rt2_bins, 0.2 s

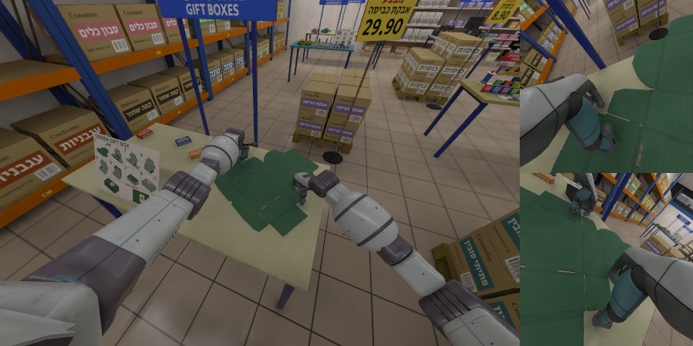R 740 -104 804, 8 2 -100, 94 32 8, 66, tips 20 0 153, 21 118 154, 9 55 92. L 967 219 781, -13 -1 -99, -99 -3 13, 25, tips 24 -26 133, 25 -90 133, 9 -54 93. Base. Head 8 45. Camera 160 12 1499, 70 10 -71, 14 -99 0

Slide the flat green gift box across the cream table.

0 128 137 133 128 128 128 105 129 127 128 128 128 128 128 128 128 120 128 131 128 128 128 200 128 128 128 128 128 128 128 128 128 128 128 128 128 128
